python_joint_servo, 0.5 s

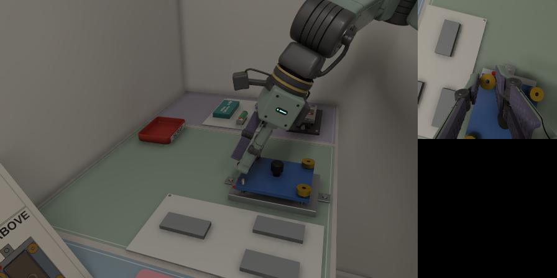R joints 58 107 -85 120 -95 74 62, 739 40 908, 42 3 -91, 8 -100 0, 23. Torso joints 618. Camera 709 532 1204, 17 -87 -46, -98 -18 -3
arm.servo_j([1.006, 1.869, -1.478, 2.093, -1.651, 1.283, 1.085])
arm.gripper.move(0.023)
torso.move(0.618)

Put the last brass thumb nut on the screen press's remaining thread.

arm.servo_j([0.999, 1.858, -1.498, 2.098, -1.670, 1.273, 1.090])
arm.gripper.move(0.014)
